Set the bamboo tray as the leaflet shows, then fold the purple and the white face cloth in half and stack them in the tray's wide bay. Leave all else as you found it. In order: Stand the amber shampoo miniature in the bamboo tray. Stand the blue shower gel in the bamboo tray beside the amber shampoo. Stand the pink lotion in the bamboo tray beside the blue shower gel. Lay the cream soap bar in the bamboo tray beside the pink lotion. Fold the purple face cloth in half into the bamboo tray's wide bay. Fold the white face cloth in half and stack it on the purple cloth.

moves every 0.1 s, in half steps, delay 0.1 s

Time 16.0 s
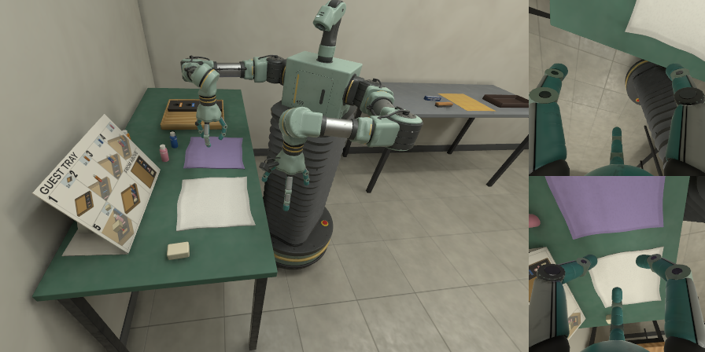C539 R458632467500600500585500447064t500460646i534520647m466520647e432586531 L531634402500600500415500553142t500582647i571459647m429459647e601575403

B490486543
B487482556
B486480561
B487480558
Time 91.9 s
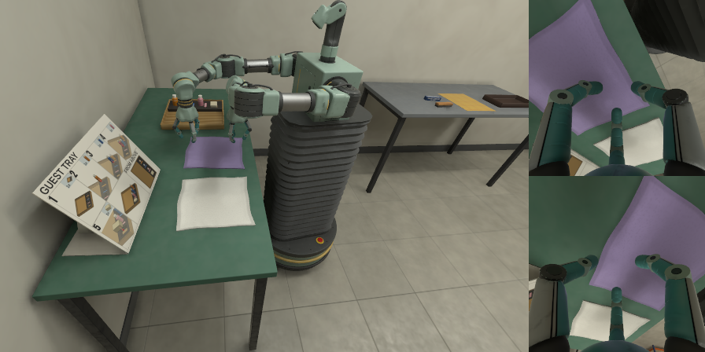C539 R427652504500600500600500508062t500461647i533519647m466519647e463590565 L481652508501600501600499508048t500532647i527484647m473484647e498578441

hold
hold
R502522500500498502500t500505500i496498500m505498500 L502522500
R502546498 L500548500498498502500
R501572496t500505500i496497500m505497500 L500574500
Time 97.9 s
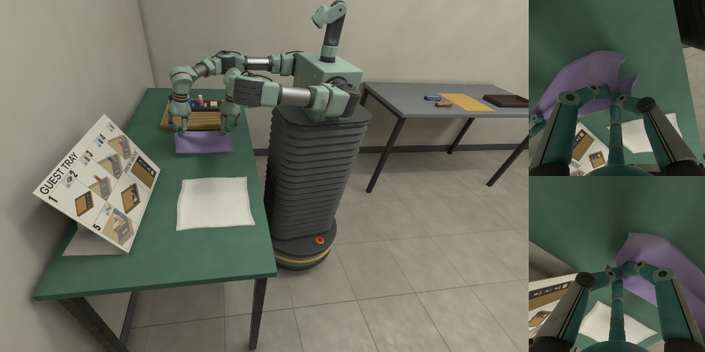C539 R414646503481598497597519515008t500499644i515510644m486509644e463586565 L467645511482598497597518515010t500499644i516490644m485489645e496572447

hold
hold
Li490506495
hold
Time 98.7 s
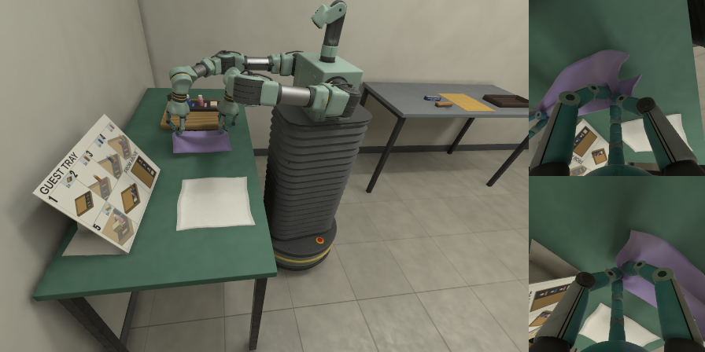C539 R412646503479598497596521516008t500499644i515510644m486509644e462586567 L466645512480598497597520516010t500498644i516490644m485489645e495572450

B505461500
B506451500
B507445500
B507440500
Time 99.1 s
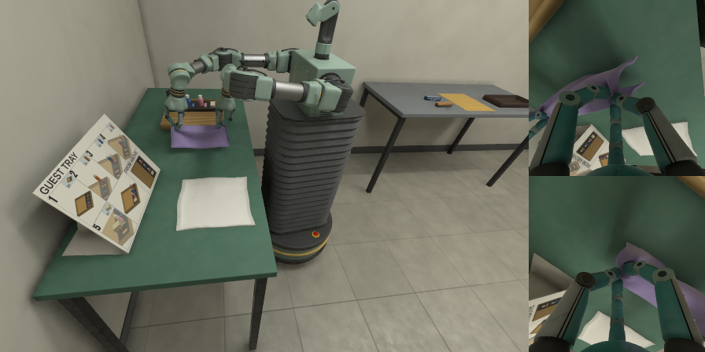C539 R405646520479598497597521516008t500499644i515510644m486509644e454586585 L459645528480598497597520515010t500498644i516490644m485489645e488572468

B508438500
B508439500
B508442499
B506448499
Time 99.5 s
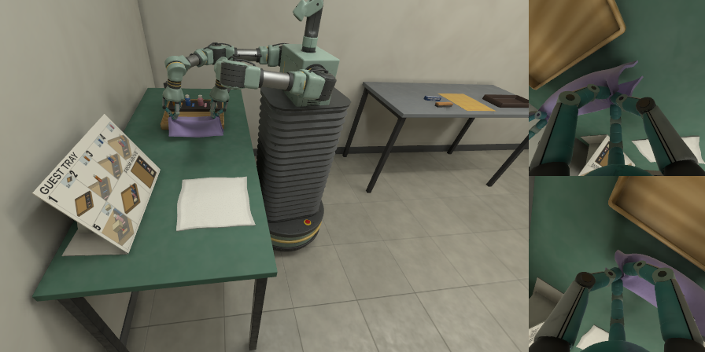C539 R395646544479598496597521516008t500499644i515510644m486509644e444586608 L448645552480598496597520516010t500498644i516490644m485489645e478572491

B505456500
B504467500
L506496493502500502500 B503479500
B501491500
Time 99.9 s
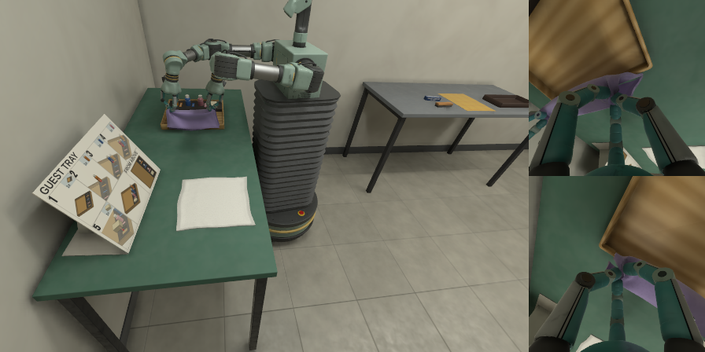C539 R388646560480598496597521516008t500499644i515510644m486509644e439586621 L442645569480598496597520515010t500498644i516490644m485489645e472572504

hold
hold
hold
Ri489493494
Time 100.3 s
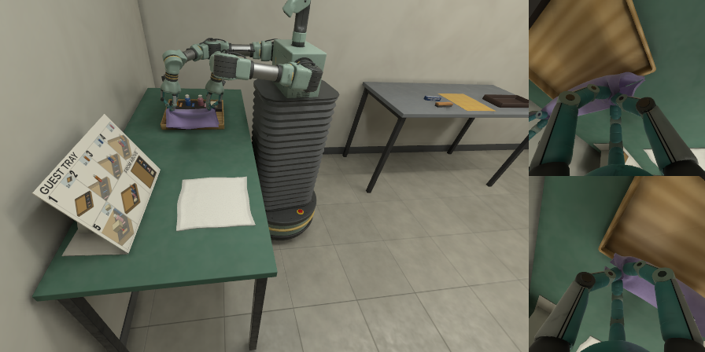C539 R388645560479598497596521516008t500499644i515510644m486509644e438586622 L442645568479598497597521516010t500498644i516490644m485489645e472572505

hold
hold
hold
hold
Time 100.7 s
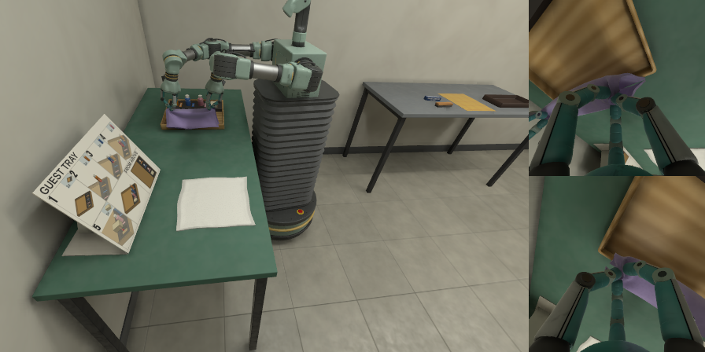C539 R388646561480598496597521516008t500499644i515510644m486509644e438586622 L441645569480598497597521515010t500498644i516490644m485489645e472572505

hold
R499506524 L499506522
R493516548 L494518546
R490530574500502500500 L490532572
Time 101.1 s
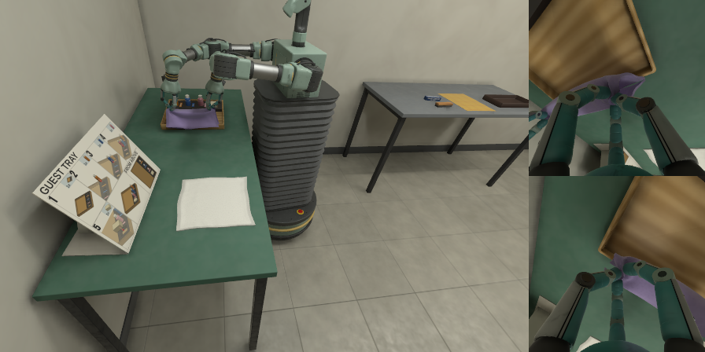C539 R388646562479598497597521516008t500499644i515510644m486509644e438586625 L441646570480598497597521515010t500498644i516490644m485489645e471573508

R487538583 L488540581
R490546580 L488546579
R492550572 L492550570
R492552562 L493552560
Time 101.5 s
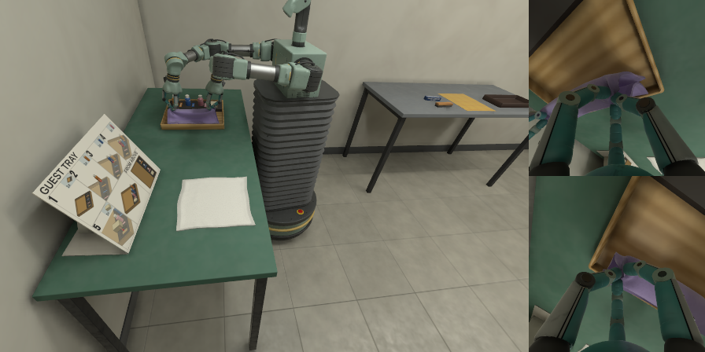C539 R386653574480598497597521515008t500499644i515510644m486509644e438590636 L439653583480598496597520515010t500498644i516490644m485489645e468578520

R494554554 L494554554
R495552548 L495552548
R496548544 L496548544
R497540540 L497542540
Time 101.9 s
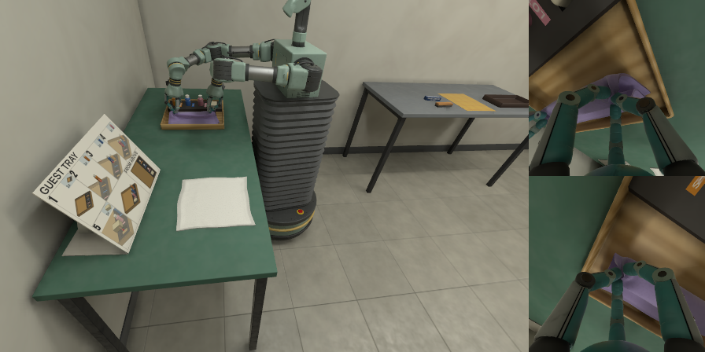C539 R384661583480598497597521515008t500499644i515510644m486509644e438596642 L438661591480598496597520516010t500498644i516490644m485489645e467584529

R498534534 L496536534
R501522523 L499522522
R501510513
hold
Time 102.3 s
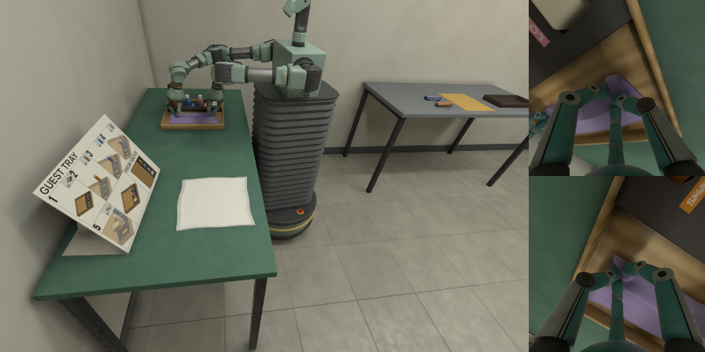C539 R384667588480598497597521515008t500499644i515510644m486509644e439598645 L437667596480598496597521515010t500498644i516490644m485489645e467588534

hold
L502498498
hold
R502498500 L502498500
R502500509 L502500509
R500502518 L500502518
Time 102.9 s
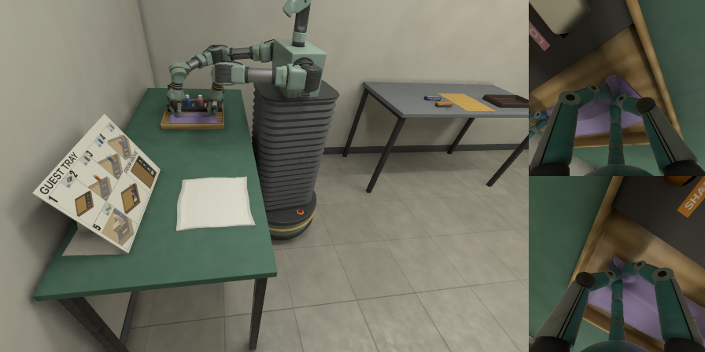C539 R384667589480598497597521515008t500499644i515510644m486509644e439599645 L437667597480598497597521515010t500498644i516490644m485489645e467588534

R498502526 L498502526e503520525
R498502528 L498502528e503520525
R499500520 L499502520e503514521
L502500511
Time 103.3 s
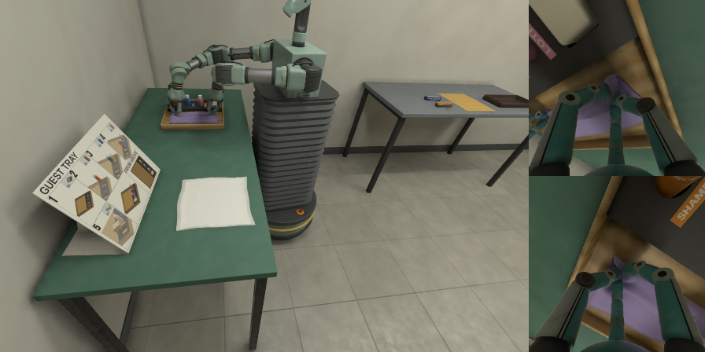C539 R383668592479598497597521515008t500499644i515510644m486509644e440599649 L436668601480598497597521515010t500498644i516490644m485489645e467591538

hold
hold
hold
L502498498
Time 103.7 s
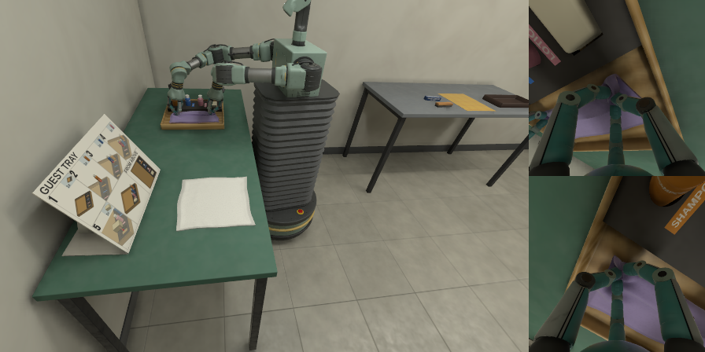C539 R383668593480598497597521515008t500499644i515510644m486509644e440599649 L436668602480598497597521515010t500498644i516490644m485489645e468590539

Rt500509495i490493495
Rt500499498i495496497m505497497 Lt500501498i495503497m507506496
Rt500482502i505501501m495502501 Lt500520502i504498501m496500500
Rt500473502i512506502m488507502 Lt500531503i511494503m488495502
Rt500474502i513508502m486508503 Lt500527502i512493503m487493502
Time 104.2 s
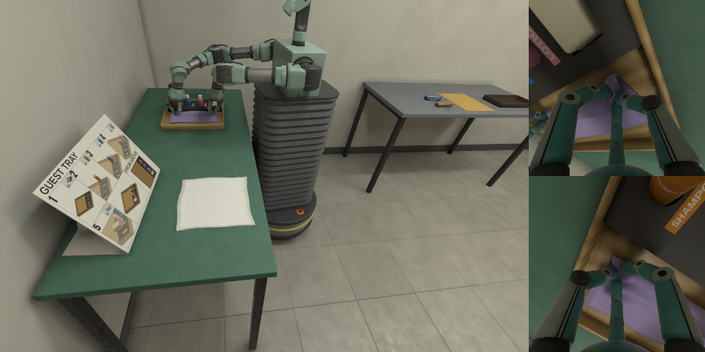C539 R383668593480598497597521515023t500484646i519511645m482510644e440599649 L436668602480598497597521515024t500516646i519489645m482489645e468590539

Rt500484501i509505502 Lt500517500m487493502
Rm492505502 Lt500509500i504498501m491495501
Rm494504502 Lt500507501m494496501
R502494498m495503502 L502494498t500506501
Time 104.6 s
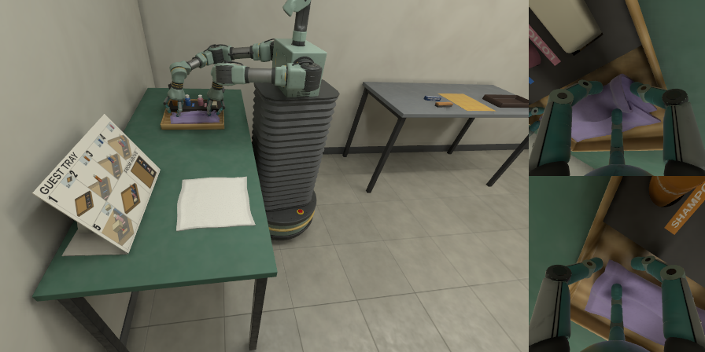C539 R383668593479598497597521515048t500468647i528516647m472516646e440599649 L436668602480598497597521515050t500531646i528484647m470483647e468590539

R505474497m496503501 L503474497
R508448494500502498500 L507450489500502498500t500499500i496502499m503502499
R520424482499508496500 L520426466499510496500t500492498i491505497m509505497
R534414469500516492500m501499500 L535416436500516492500t500487497i486508495m515509495
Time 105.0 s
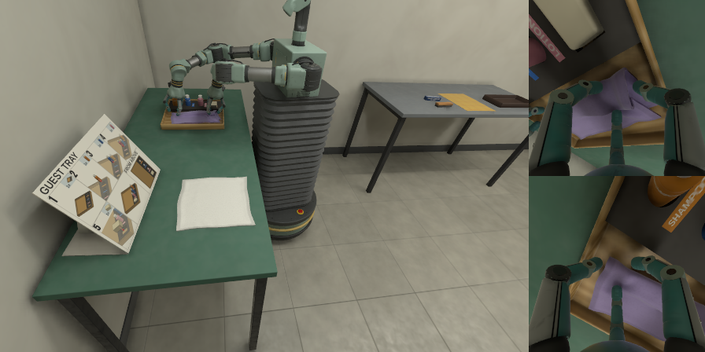C539 R384663592480598497597520514051t500468647i528516647m469518647e439595649 L437663600480598497597520514046t500531646i525486646m472484646e467586537

R549426454499524487500m503498500 L550426407499524487500t500501501i503498501m501500501
R560444442500528484500 L560444387498530483500m496498502e510460375
R568468435501532480500 L565466375499532479500e517476371
R568482435501534480500 L566482371499534479500
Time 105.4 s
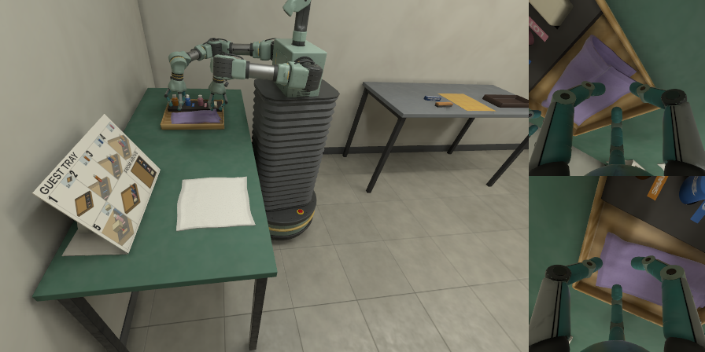C539 R392653585487599498599513500049t500468647i528516647m472516647e438589644 L445653585487599499599513500046t500531647i526485647m474485646e468578519

R565492439501532480500 L564492379501532480500
R557494445502528484500 L560496390500530482500
R549494458501522486500 L548498413501524486500
R538496470500516490500 L535498434500518490500
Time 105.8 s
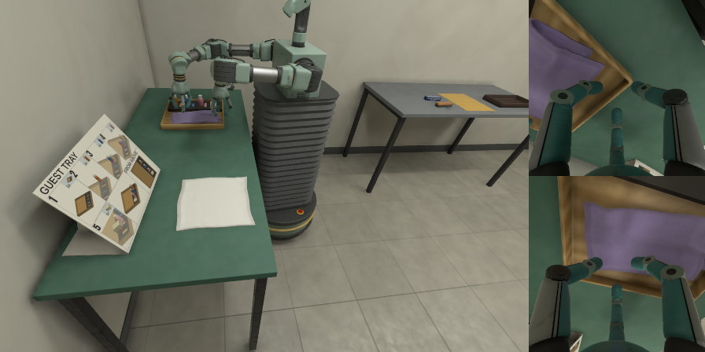C539 R401652576497600500599503484049t500468647i528516647m472516647e438590637 L454652567497600500599503483048t500532647i527484647m473484646e473576501

R522498483501510494500 L523498462
R512498490501506496500 L512498482
hold
hold
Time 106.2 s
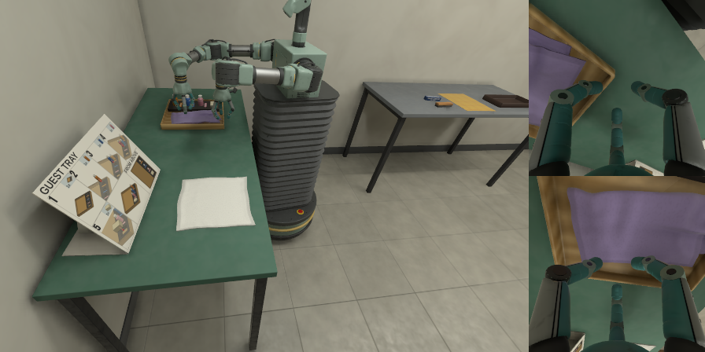C539 R404652573500600501598500479049t500468647i528516647m472516647e438590635 L457652562500600501598501479048t500532647i527484647m473484646e474575496

L502498498
hold
B500501500
B501509505
B502524513
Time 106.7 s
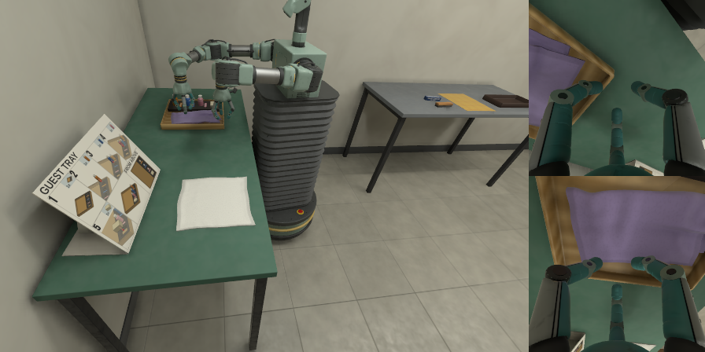C539 R404652572500600500598500480049t500468647i528516647m472516647e438590633 L457652561500600500598500480048t500532647i527484647m473484646e475575495

B503540520
B503549524
B503550525
B503542522
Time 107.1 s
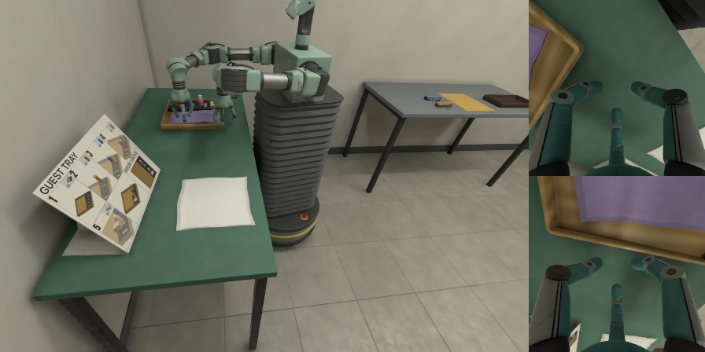C539 R410652542500600501599500486049t500468647i528516647m472516647e439590607 L463653534500600501599501486048t500532647i527484647m473484646e486575471

B502527514
B501512507
R495500521 B503513507
B506526513
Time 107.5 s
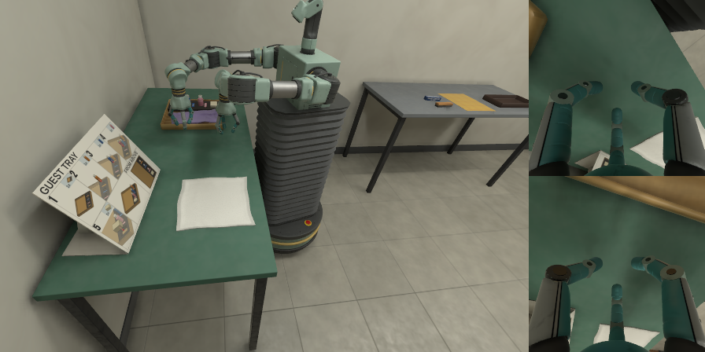C539 R412652532500600500599500489049t500468647i528516647m472516647e440590596 L466652526500600500599500489048t500532647i527484647m473484646e490575462

B509541519
B510549523
B510549523
B508539518
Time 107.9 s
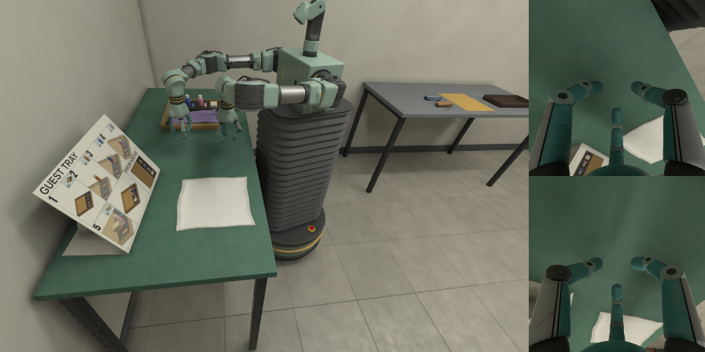C539 R418653501500600501600500496049t500468647i528516647m472516647e441590568 L472653498500600501600500495048t500532647i527484647m473484646e501576437

B504522510
B502511505
B504515509
B508529517
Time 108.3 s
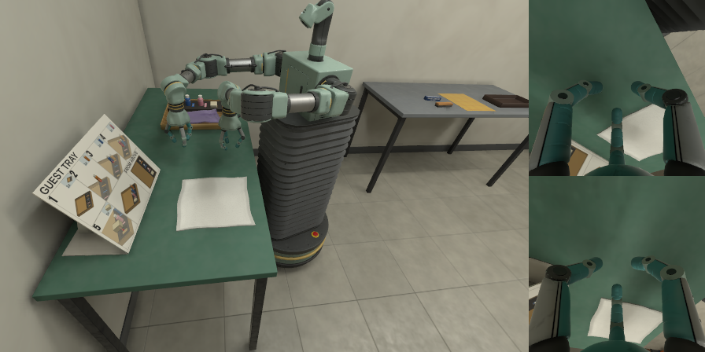C539 R420652494500600499600500498049t500468647i528516647m472516647e442590559 L474652492500600499600500498048t500532647i527484647m473484646e504575429

B512543524
B514549526
B513546524
B509533518
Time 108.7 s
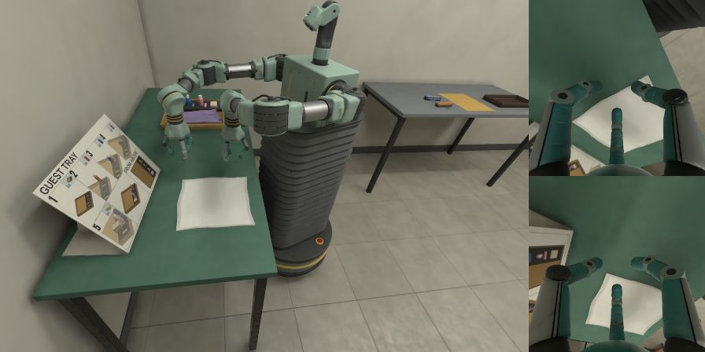C539 R428653459500600502600500506049t500468647i528516647m472516647e445590529 L482653462499600501600500505048t500532647i527484647m473484646e517576405

B504516509
B503510506
B508519511
B515534519
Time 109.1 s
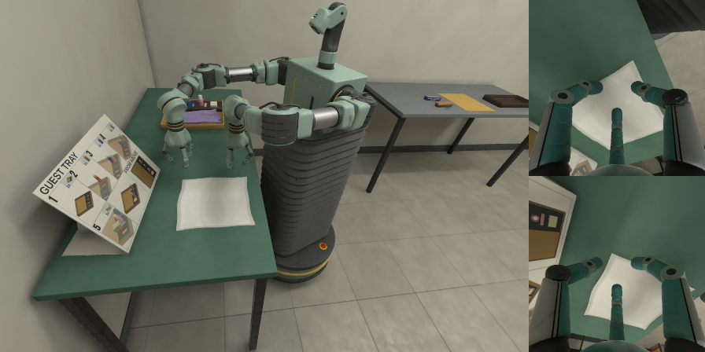C539 R430652454500600499600500508049t500468647i528516647m472516647e446590520 L484652458500600499600500508048t500532647i527484647m473484646e520575397

B519544525
B520547527
B517541523
B511527515
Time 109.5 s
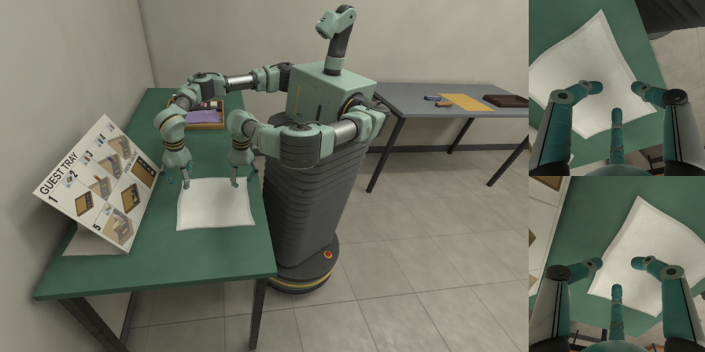C539 R440653417500600502599500516049t500468647i528516647m472516647e449590490 L493653426499600502599500515048t500532647i527484647m473484646e533576373

hold
hold
hold
hold
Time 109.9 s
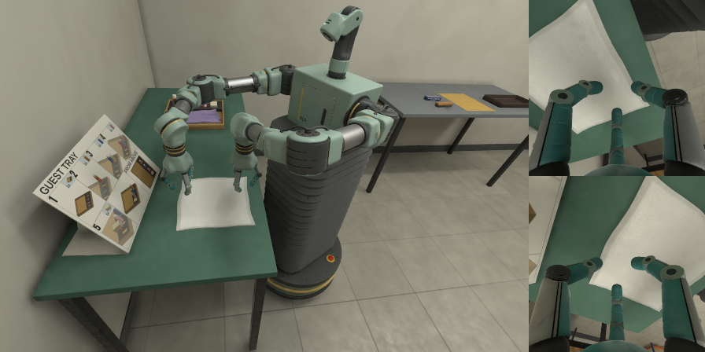C539 R439652419500600500599500516049t500468647i528516647m472516647e449590488 L493652428500600499599500516048t500532647i527484647m473484646e533575372

hold
hold
hold
hold
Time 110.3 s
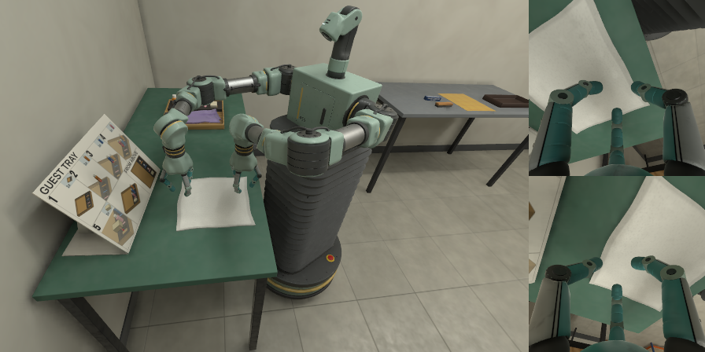C539 R440653416500600501599500516049t500468647i528516647m472516647e449590486 L494653425500600501599500516048t500532647i527484647m473484646e534575371

hold
hold
hold
hold
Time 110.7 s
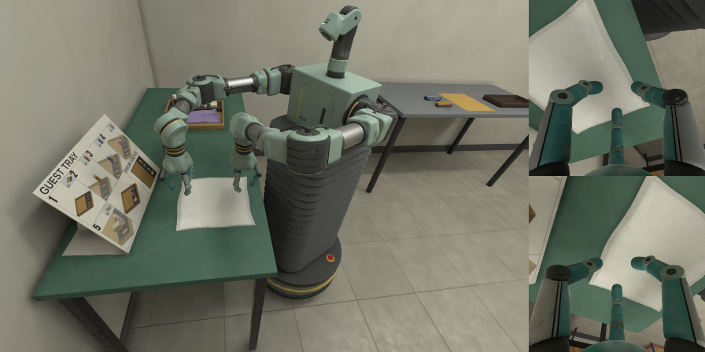C539 R440652417500600500599500516049t500468647i528516647m472516647e449590487 L493652426500600500599500516048t500532647i527484647m473484646e534575371

hold
R502520498 L504520499
R503546497 L505546497
R501572494 L505572495
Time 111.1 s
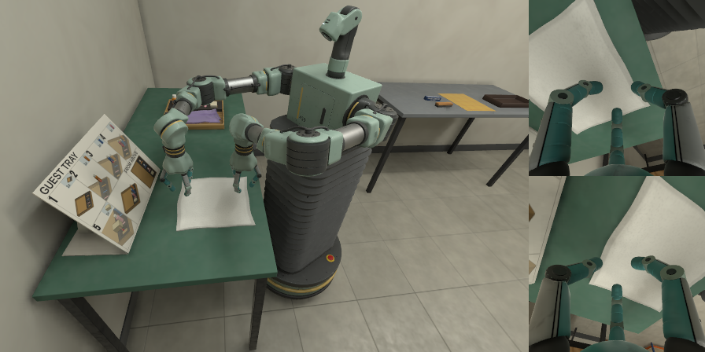C539 R440655417500600501599500516049t500468647i528516647m472516647e450592486 L494655425500600500599500516048t500532647i527484647m473484646e534577371

R502584492 L504584493
R502578492 L505578495
R503566497 L505566497500500500500
R502548498498500502500 L504548499
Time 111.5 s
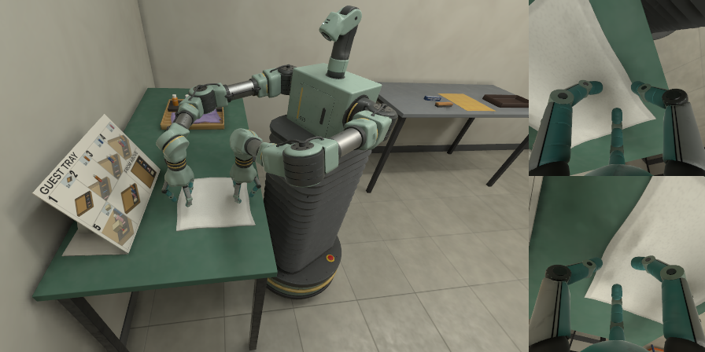C539 R440668415500600501599500516049t500468647i528516647m472516647e451599484 L494668424500600500599500516048t500532647i527484647m473484646e533585371

R504536501 L502536500
R502520500
L502510500
hold
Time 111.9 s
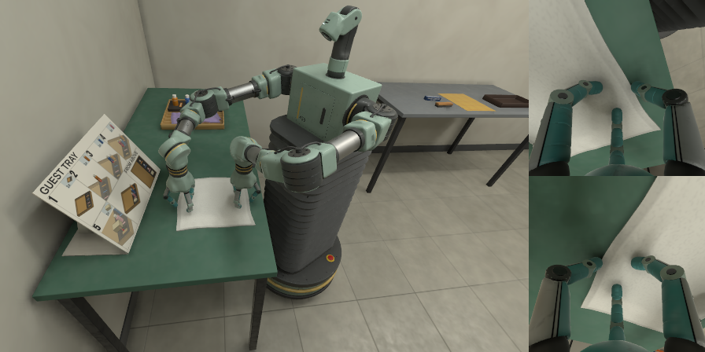C539 R440672415500600500599500516049t500468647i528516647m472516647e452602484 L494672424500600500599500516048t500532647i527484647m472484646e533589371

Ri499500500
Rm500499500 Li501500500
hold
Rt500504500i496498500m504497500 Lt500495500i497502500m503501501
Rt500505500i495498500m505497500 Li496502500m504502500
Rt500505500 Lt500494500
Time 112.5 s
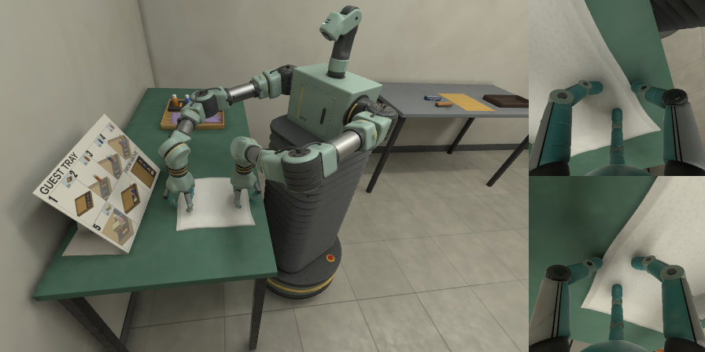C539 R440672415500600500599500516047t500470647i528516647m473516647e452602484 L494672424500600500599500516045t500530647i527484647m473485647e533589371

Rt500505500i494497499m506496499 Lt500494500i495503500m505502500
Rt500505500i494497499m502499499 Lt500494500i495503500
Rt500505500i494497499 Lt500494500m506503500
Rt500505500i498499499 Lt500494499i494503499m506503499
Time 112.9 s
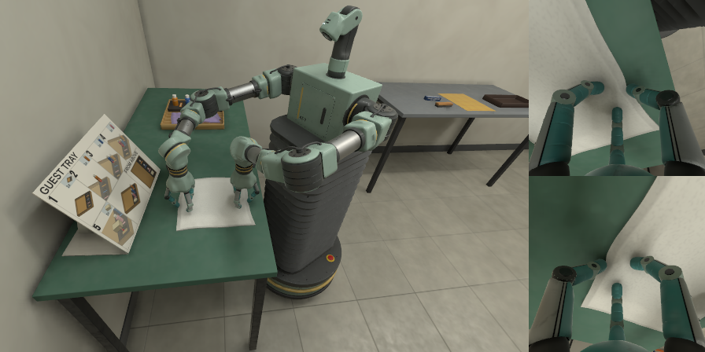C539 R440672415500600500599500516040t500476647i526515647m474515647e452602484 L494672424499600500599501516038t500522647i525486647m474486648e533589371

Rt500505500 Lt500494500i493503499m503501499
Rt500505500m501499500 Lt500495500i494503499
R502502502t500505500i499500500 Lt500495500i494503499
Rt500505500 Lt500494499i494503499
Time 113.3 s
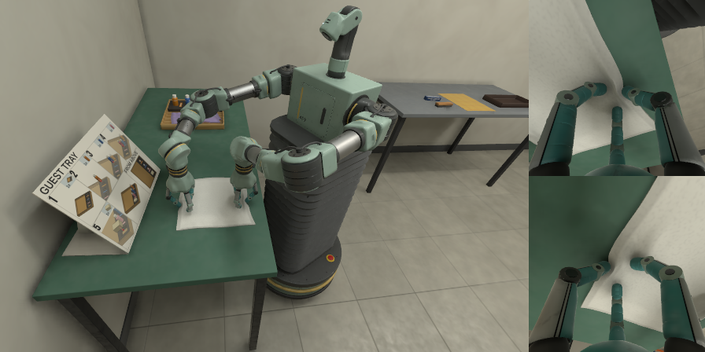C539 R440672415500600500599500516037t500482647i527515647m474516647e452602484 L494672424499600500599501516030t500516647i521488647m474486647e533589371

Rt500506500i499500500 Lt500494500
Rt500506500 L504502501t500495500i495503499m502500499
Rt500506500 Lt500495500i495504499
Rt500506500 Lt500495500
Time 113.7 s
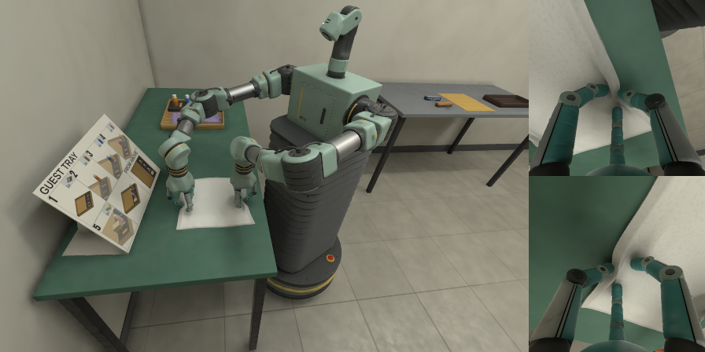C539 R440672415500600500599500516032t500489647i526515647m473516647e452602484 L494672424499600500599501516024t500509647i518489647m474486647e533589371

Rt500506500 Lt500495500i499501499m501500500
Rt500506500 Lt500495500
Rt500506500 Li498502499
Rt500504498i495497499m505497499 Lt500495497i492506497m507504498
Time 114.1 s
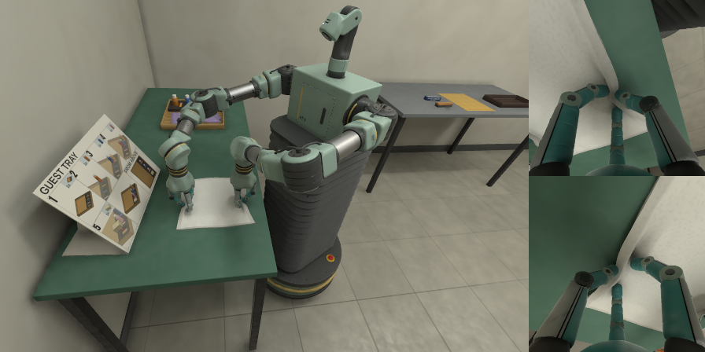C539 R440672415500600499599500516028t500496647i526515647m473516647e452602484 L494672424499600500599500516020t500504647i518488647m475485647e533589371

Rt500508495i488493496m512492496 Lt500491494i485510494m514508495
Rt500512492i482489493m519489493 Lt500488492i482512490m518511492
Ri483490492m517490492
Rt500508496i489493495m512493495 Lm510506495
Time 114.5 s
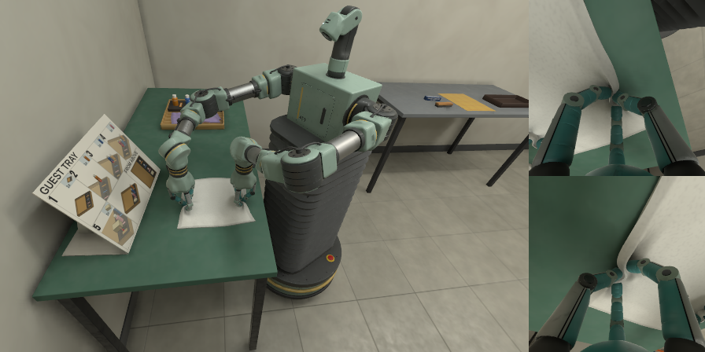C539 R440673415500600500599500516013t500503643i517511644m483511644e452603484 L494672424500600500599500516008t500500645i514491645m484490644e533589371

Rt500508496 Li485510492
hold
Rt500508495i490493495m511492494
Ri489492495
hold
Rt500509495
R502494500 L502496500
R502474500 L502476500
R502448498m512492494 L502448500500498500500
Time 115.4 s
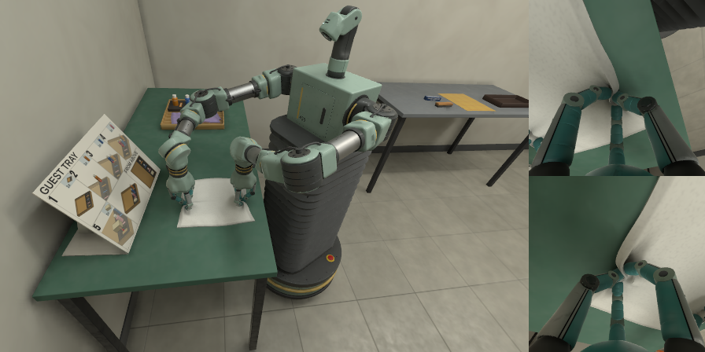C539 R440672415500600500599500516013t500504644i516511644m483511645e452602484 L494672424500600500599500516008t500500645i513491646m484490644e533588371

R500414492500496502500 L498414500498496502500
R500390484497492503500 L494390499497492503500
R495380466496482509500 L482380496494484509500e506426499
R491386447493474513500 L471386491493474513500
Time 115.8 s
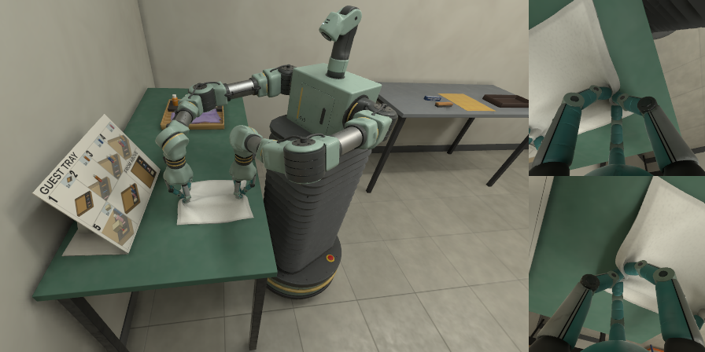C539 R439657413498600499598502520013t500504644i516511644m484511645e451593484 L493657424498600499598502520008t500500645i513491646m484490644e534578371

R485412429494466519500 L461412489492466517500
R483440420493462521500 L456440486493462521500
R483466420493462521500 L456468486493462521500
R485482429494466519500 L459484489494466519500
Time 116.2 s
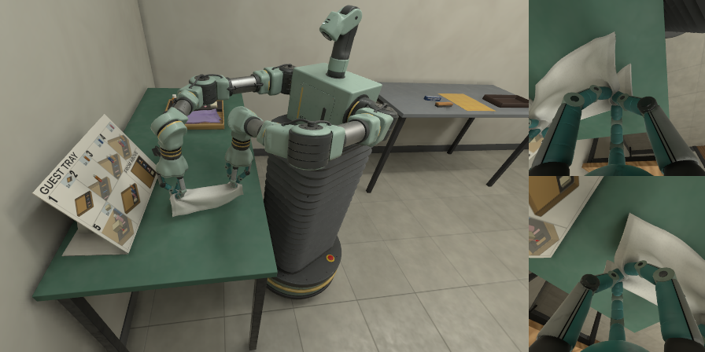C539 R436646401489599494592513538012t500504644i516511644m483510645e455585475 L486646422489599494592513538007t500500645i514491646m484490644e534571372

R490492444496474516500 L469492491495472515500
R492494461497480514500 L479496495497480512500
R497496477 L488496497498488508500
hold
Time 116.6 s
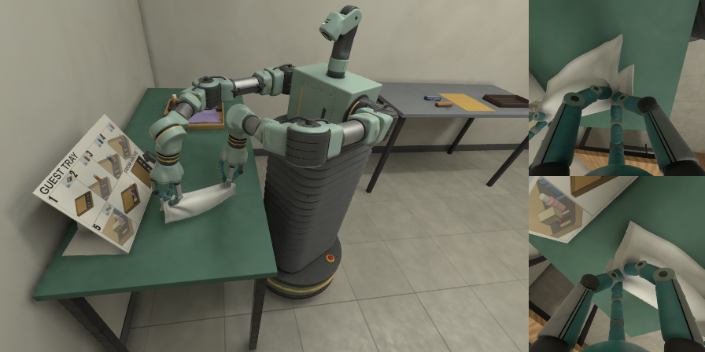C539 R434645393483598491585520549012t500504644i516511644m483510645e459584468 L481645420483598490585520549007t500500645i514491646m484490644e533571373

hold
hold
hold
hold
